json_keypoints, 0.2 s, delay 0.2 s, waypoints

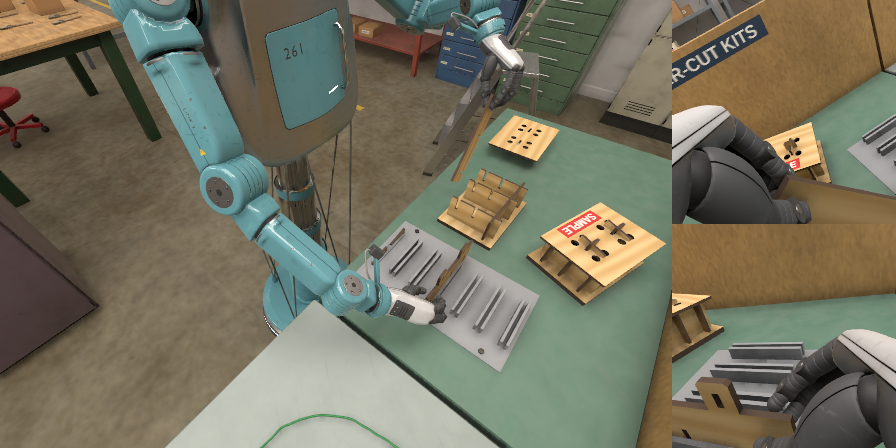R 529 -98 944, 1 80 -60, 100 -3 -2, 22, tips 15 28 124, 21 65 126, 4 66 125. L 418 274 1202, 9 -29 -95, -99 7 -11, 0, tips 16 -38 124, 20 -54 125, 4 -52 125. Base. Camera 622 -494 1587, -45 49 -74, 75 66 -2
{"right": {"points": [526.9, -194.0, 1016.5, 507.4, -97.7, 944.3, 549.8, -99.1, 943.6], "thumb": [14.9, 28.1, 124.5], "index": [20.9, 65.3, 125.7], "middle": [3.8, 65.7, 125.0]}, "left": {"points": [407.1, 309.0, 1316.7, 407.5, 274.6, 1201.3, 427.8, 273.3, 1203.6], "thumb": [15.8, -37.7, 124.3], "index": [20.5, -53.9, 125.1], "middle": [4.4, -52.2, 124.8]}, "base": [0.0, 0.0, 0.000]}

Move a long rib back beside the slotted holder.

{"right": {"points": [523.1, -235.7, 1097.2, 504.2, -140.1, 1024.1, 547.0, -141.4, 1023.9], "thumb": [14.7, 27.8, 124.5], "index": [20.9, 64.7, 125.7], "middle": [3.7, 65.8, 125.0]}, "left": {"points": [382.9, 229.5, 1280.9, 394.3, 183.6, 1170.1, 413.9, 181.9, 1174.7], "thumb": [18.0, -56.6, 117.2], "index": [20.2, -43.6, 120.7], "middle": [4.3, -44.6, 120.9]}, "base": [-0.1, 0.4, 0.000]}
